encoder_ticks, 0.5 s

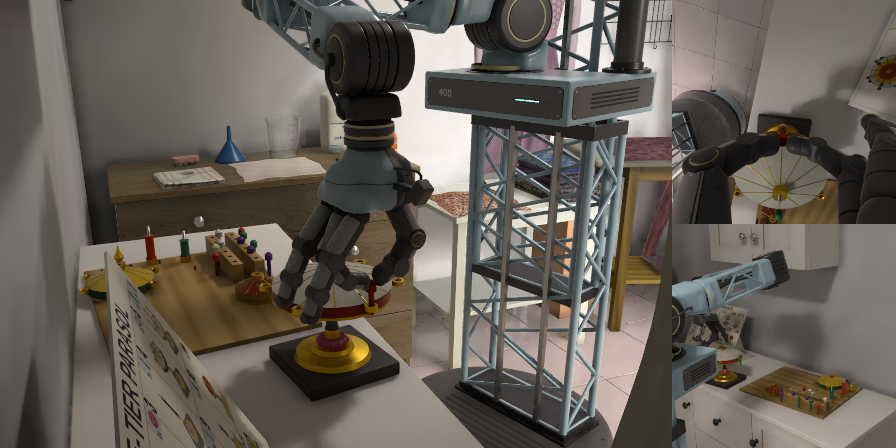R joints 17 81 76 94 -81 76 80, 702 315 962, -1 0 -100, 100 -9 -1, 7, tips 0 -17 158, 30 106 170, 0 13 160, -30 105 171. Torso joints 636. Base. Camera 1204 898 1283, -58 -76 -30, -79 61 -2
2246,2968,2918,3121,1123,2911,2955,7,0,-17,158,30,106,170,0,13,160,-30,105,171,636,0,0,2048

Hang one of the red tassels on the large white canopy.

2244,2982,2910,3120,1108,2904,2959,0,0,-15,157,30,105,171,0,9,159,-30,105,171,634,0,0,2048
